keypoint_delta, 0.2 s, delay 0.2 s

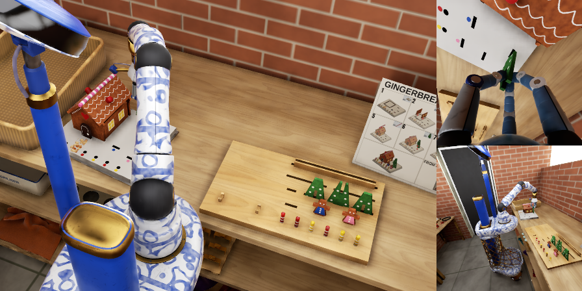R -206 1262 1431, -1 100 -6, 48 5 88, 3, tips 0 -13 146, 5 4 145, -7 4 145. Base. Camera 2216, 2 72 70, 100 -3 0

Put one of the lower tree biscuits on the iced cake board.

R497511501501500507496499499t500510495i489493493m511493493 B500500500
